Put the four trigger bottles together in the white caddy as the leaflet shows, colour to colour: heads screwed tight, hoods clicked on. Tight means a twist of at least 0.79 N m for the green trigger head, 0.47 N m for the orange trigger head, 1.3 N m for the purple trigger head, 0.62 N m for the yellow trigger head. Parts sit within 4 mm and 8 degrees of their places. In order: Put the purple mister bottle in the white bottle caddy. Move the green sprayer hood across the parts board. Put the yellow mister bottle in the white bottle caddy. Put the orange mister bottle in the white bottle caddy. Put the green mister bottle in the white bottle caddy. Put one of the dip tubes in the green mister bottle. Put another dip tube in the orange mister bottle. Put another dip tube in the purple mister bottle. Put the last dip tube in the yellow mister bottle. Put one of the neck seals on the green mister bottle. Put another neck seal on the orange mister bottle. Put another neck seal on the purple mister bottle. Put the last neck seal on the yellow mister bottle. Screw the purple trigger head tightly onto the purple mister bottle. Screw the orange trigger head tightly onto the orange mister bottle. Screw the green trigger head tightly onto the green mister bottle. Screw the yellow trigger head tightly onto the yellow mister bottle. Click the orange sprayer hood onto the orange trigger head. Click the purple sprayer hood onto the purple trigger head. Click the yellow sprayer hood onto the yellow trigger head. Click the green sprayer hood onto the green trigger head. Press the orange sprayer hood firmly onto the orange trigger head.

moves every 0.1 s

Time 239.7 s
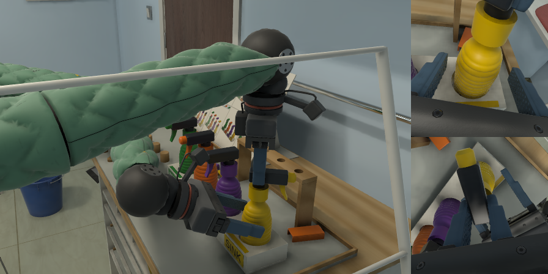C523 R521586397500600501490501401021e414546331 L520607397589540521523500403078e425577504

R499498500500443499500 L509501503
R499498501500444499500 L502499502
R498498501499443499500
R499498501499443499500
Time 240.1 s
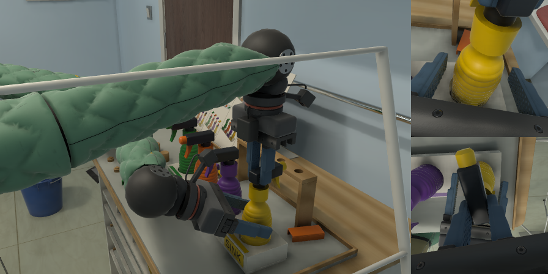C523 R521586397500600500566500425021e414547331 L523608398589540520523499403078e425577504

R499498501500444500500e506506507 L499498501501500500500
R499498501500444500500
R499498501500443499500 L498498500500500500500
R498498501500443499500 L498499501
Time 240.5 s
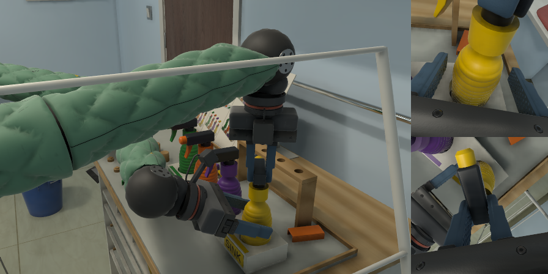C523 R521586397500600501600500498021e414548331 L523608398589540521523500403078e424577503

R499498501499445500500e506503508
R499498501499444500500
R499498501500443500500
R498498500500443499500
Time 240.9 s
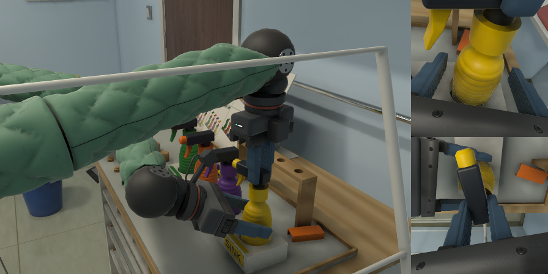C523 R521586397500600501571500571021e414549331 L523608398589540521523500403078e424577503

R498498501500444500500
R499498501499448500500e506503508
R499500502499466500500
R499501501500487499500
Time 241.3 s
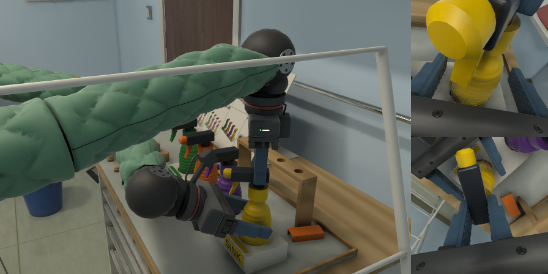C523 R521586397500600500509500600021e414549331 L523608398589540521523500403078e424577503

hold
hold
hold
hold
hold
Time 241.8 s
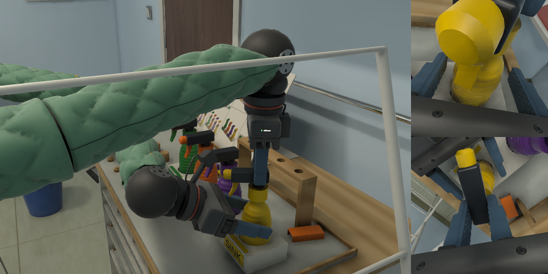C523 R521586397500600501507499600021e414549331 L523608398589540521523500403078e424577503

L498498503
hold
hold
hold
L499498501500500500460
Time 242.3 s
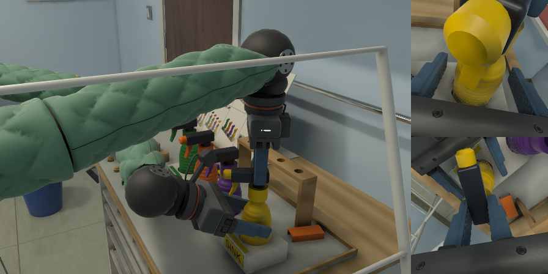C523 R521586397500600501507499600021e414549331 L523608398589540521523500403078e425577504

L499498501500500500460
L499498501500500500460
L499498501500500500460
L499498501500500500460
L499498501500500500490
R499503501 L499498501500500500490
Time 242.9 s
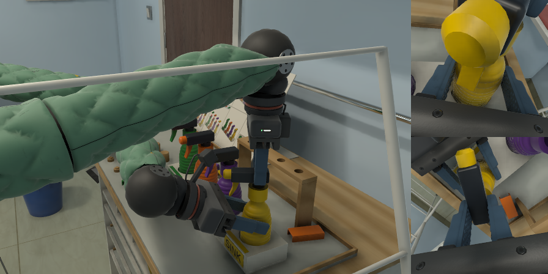C523 R521586397500600501507499600021e414549331 L523608398589541521522500403055e425577504

R499507501 L499498501500500500490
R499508501499512500500
R499508500500533500500
R499508500500548500500
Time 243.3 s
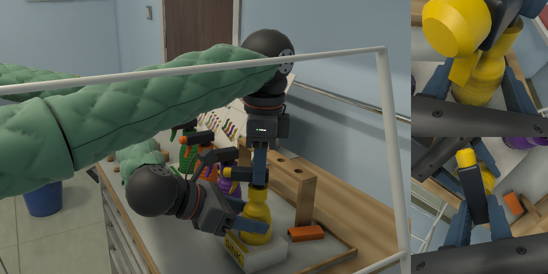C523 R521586397500600500527500596021e414549331 L523608398589541520522500403055e425577504

R499508500500554500500
R499508500500556500500e503504504
R499508500500555500500e502504503
R499508500500554500500e502503503
